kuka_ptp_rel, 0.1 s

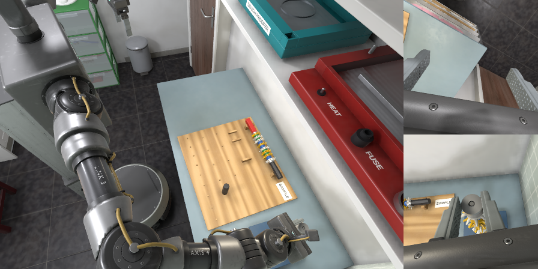R joints 58 98 -84 80 -10 11 -88, 474 -786 318, 81 -11 -58, -13 -99 0, 29. L joints 150 28 -119 137 -53 37 -162, 349 190 493, 0 0 -100, 0 100 0, 110. Torso joints 927. Base. Camera 144 -731 1017, 30 46 -83, 84 -54 1

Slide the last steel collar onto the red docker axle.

R: PTP_REL {A1 -0.21, A2 -0.18, A3 -0.36, A4 -0.21, A5 0.57, A6 0.04, A7 0.11}
R: GRIP(1.3)
